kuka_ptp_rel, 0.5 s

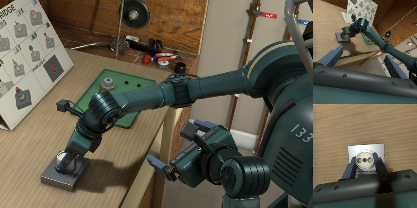R joints 50 33 -48 96 -147 92 55, 574 -216 57, 46 -12 -88, -23 -97 1, 41. L joints 43 20 -20 144 -113 88 36, 340 11 303, 36 -85 -39, -79 -50 35, 110. Torso joints 368. Base. Camera 495 687 870, -13 -81 -57, -99 9 9

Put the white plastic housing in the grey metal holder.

R: PTP_REL {A1 -0.05, A2 0.04, A3 -0.01, A4 0.01, A5 -0.04, A6 -0.08, A7 0.01}
R: GRIP(54.1)
